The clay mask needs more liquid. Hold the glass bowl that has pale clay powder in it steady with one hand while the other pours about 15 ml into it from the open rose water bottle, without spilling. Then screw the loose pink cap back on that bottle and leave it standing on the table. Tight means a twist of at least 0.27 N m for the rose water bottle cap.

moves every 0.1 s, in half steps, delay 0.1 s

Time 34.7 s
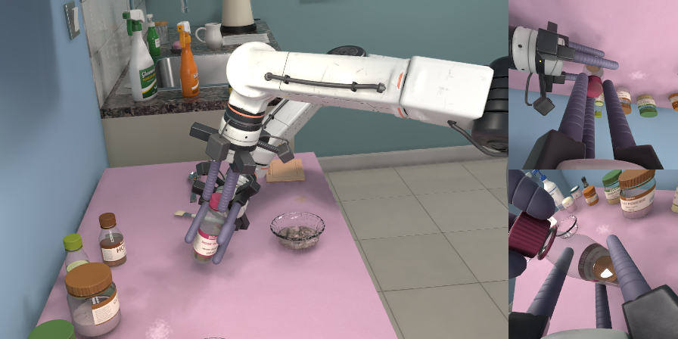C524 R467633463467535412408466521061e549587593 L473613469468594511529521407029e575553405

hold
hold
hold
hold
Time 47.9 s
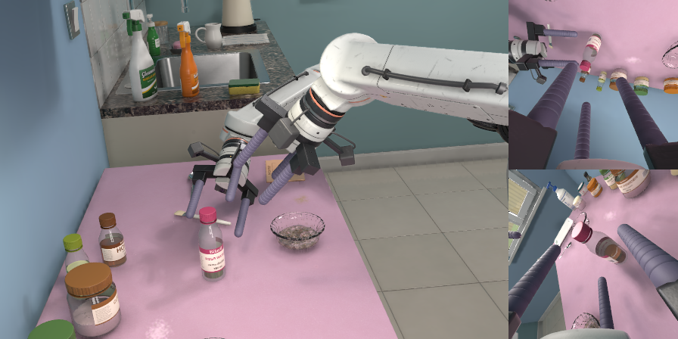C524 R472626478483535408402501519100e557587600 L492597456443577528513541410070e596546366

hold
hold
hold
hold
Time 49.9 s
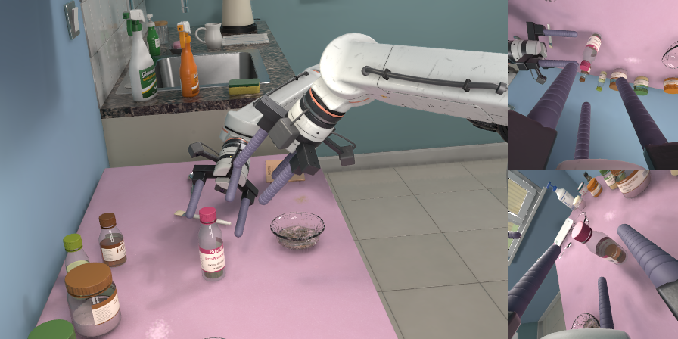C524 R472626478483535408402501519100e557587600 L492597456443577528513541410070e596546366

hold
hold
hold
hold
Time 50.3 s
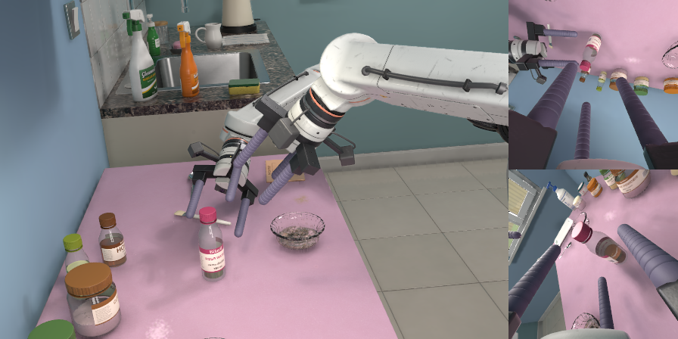C524 R472626478483535408402501519100e557587600 L492597456443577528513541410070e596546366

done
